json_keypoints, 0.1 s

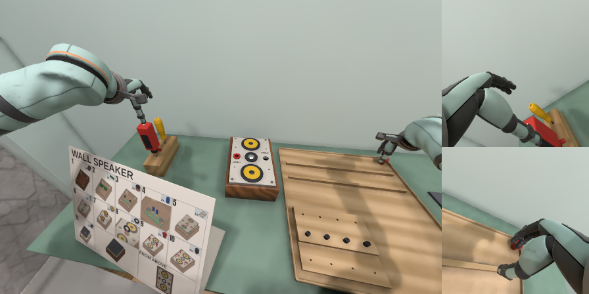R 695 -496 95, 0 0 -100, 86 -50 0, 42, tips 13 12 105, 18 67 106, 4 67 105. L 582 303 314, 34 6 -94, -92 -19 -35, 81, tips 13 8 104, 18 -86 105, 3 -87 105. Base. Head 9 29. Camera 208 21 523, 73 13 -67, 15 -99 -3
{"right": {"points": [695.1, -495.4, 214.7, 668.2, -480.1, 94.7, 722.1, -511.4, 94.8], "thumb": [12.6, 11.9, 104.6], "index": [18.0, 66.7, 105.6], "middle": [3.7, 66.9, 105.4]}, "left": {"points": [541.0, 295.2, 426.5, 535.5, 293.1, 296.6, 628.0, 312.1, 331.3], "thumb": [12.9, 8.3, 103.8], "index": [18.0, -86.4, 104.8], "middle": [3.4, -86.7, 105.0]}, "base": [0.0, 0.0, 0.000], "head": [0.152, 0.500]}

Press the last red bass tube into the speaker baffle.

{"right": {"points": [694.1, -499.0, 213.4, 667.2, -483.4, 93.4, 721.1, -514.7, 93.4], "thumb": [12.7, 11.8, 104.6], "index": [18.1, 66.1, 105.6]}, "left": {"points": [539.8, 290.9, 428.4, 534.4, 289.2, 298.4, 626.9, 308.1, 333.3], "thumb": [13.0, 8.3, 103.7], "index": [17.9, -86.6, 104.7], "middle": [3.5, -86.2, 104.8]}, "base": [-10.1, -33.7, 0.033]}
